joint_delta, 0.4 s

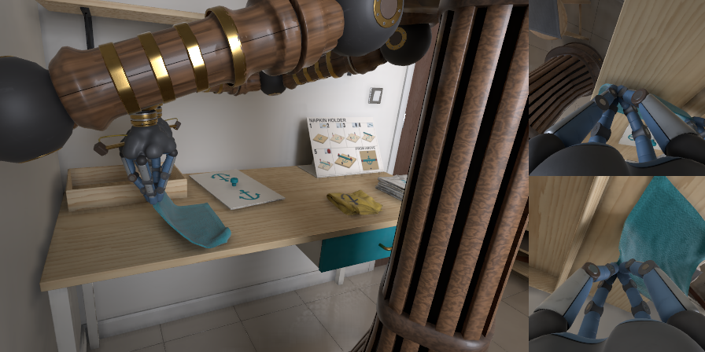R joints 14 72 -87 79 72 -87 -70, 727 64 145, 2 3 -100, -70 71 1, 0, tips 0 -9 179, 14 4 178, 3 11 178, -11 -1 179. L joints 60 72 -97 122 75 -92 -84, 543 220 168, -5 -7 -100, 84 54 -8, 0, tips 0 10 182, 10 1 184, -2 -7 183, -13 4 179. Torso joints 425. Base. Camera -69 766 498, 46 -83 -32, -86 -50 7

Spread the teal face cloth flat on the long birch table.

R440492489403496534454500t500527480i463496472m497464472r539501469 L514489463453454530440500t500465476i450499464m502547465r537496472 B500500500
